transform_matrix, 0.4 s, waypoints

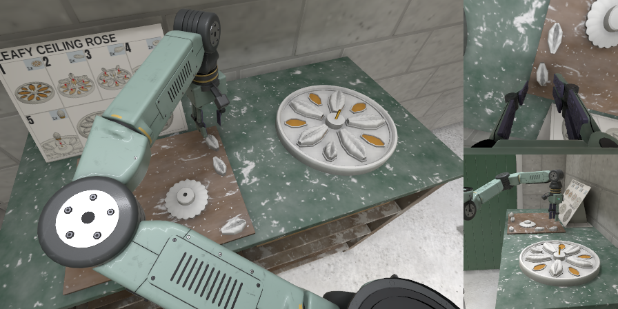R 740 82 96, 0 0 -100, -28 96 0, 46. Base. Camera 296 145 553, 57 -15 -80, -29 -96 -2
matrix: -0.959 -0.283 -0.003 0.740 -0.283 0.959 -0.004 0.082 0.004 -0.003 -1.000 0.096; gripper: 0.046
base: 0.000 0.000 0.000

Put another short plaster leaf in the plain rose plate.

matrix: -0.956 -0.292 0.000 0.743 -0.292 0.956 0.003 0.086 -0.001 0.003 -1.000 0.034
